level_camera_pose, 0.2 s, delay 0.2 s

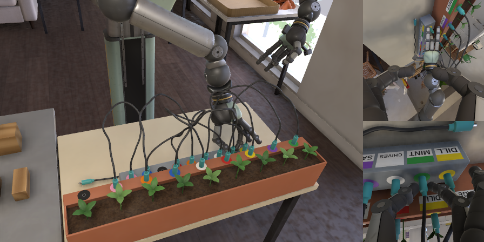R 201 630 635, 29 85 -44, 91 -9 41, 12, tips 0 -16 144, 23 78 145, 0 14 147, -23 83 143. L 371 468 888, -47 59 -66, 32 -58 -75, 24, tips 0 22 129, 23 -102 129, 0 -20 130, -23 -102 129. Base. Camera 711, 4 64 77, 100 -7 0
R550657409529585456591491541012t500500500i500500500m500500500r500500500 L593617472453559434532442425024t500500500i500500500m500500500r500500500 B500500500

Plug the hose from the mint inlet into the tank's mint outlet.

R548655413529585456591491541026t500493500i500518490m500507499r500511493
